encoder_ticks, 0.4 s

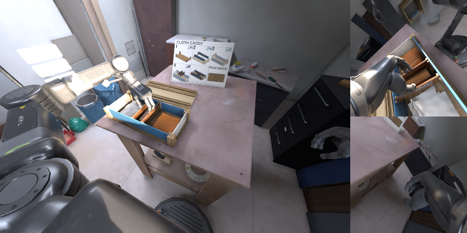R joints 113 76 -109 114 79 -56 29, 466 -330 130, -1 0 -100, 97 23 -1, 20, tips 15 29 124, 24 64 125, 6 64 125, -10 40 66, -22 39 59. L joints 83 72 -80 85 124 -85 -81, 420 382 95, 0 0 -100, 3 100 0, 41, tips 15 -19 124, 24 -76 125, 6 -75 126, -10 -41 57, -22 -42 51. Torso joints 299. Base. Head 26 45. Camera 82 36 510, 61 31 -73, 43 -90 -2
3338,2909,803,3341,2941,1412,2378,20,15,29,124,24,64,125,6,64,125,-10,40,66,-22,39,59,2998,2873,1135,3014,3455,1084,1129,41,15,-19,124,24,-76,125,6,-75,126,-10,-41,57,-22,-42,51,299,0,0,2048,2340,2560

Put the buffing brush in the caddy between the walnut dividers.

3338,2909,803,3341,2941,1412,2378,20,14,29,124,24,65,125,6,64,125,-10,40,66,-21,39,59,3018,2871,1150,3013,3456,1057,1149,59,15,-9,124,24,-84,125,6,-84,126,-10,-40,63,-21,-39,59,299,0,0,2048,2340,2560
